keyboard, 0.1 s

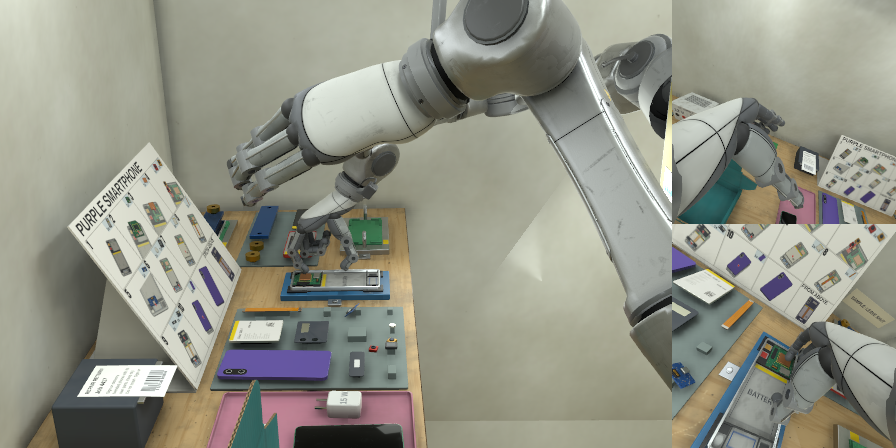R -44 617 1361, 7 100 -6, -99 8 9, 37, tips 13 14 127, 16 87 128, 7 47 80, -11 43 71. L -38 211 721, -33 62 71, 89 -5 46, 104, tips 9 10 133, 25 -112 135, 7 -113 135, -11 -113 131. Base. Camera 653, -1 36 93, 100 4 0

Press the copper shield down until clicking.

R> a1 f4
